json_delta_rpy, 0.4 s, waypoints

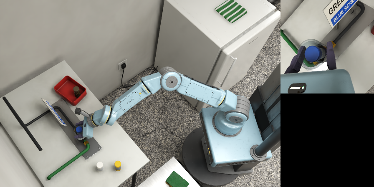R 856 -14 107, 78 -9 -62, -11 -99 0, 54. Base. Camera 707 642 1583, -11 -48 -87, -99 13 5

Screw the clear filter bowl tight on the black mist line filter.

{"arm": {"position": {"x": -10.7, "y": 0.9, "z": -0.1}, "rotation": {"roll": -0.7, "pitch": 0.1, "yaw": -26.2}, "grip": 0.62}}
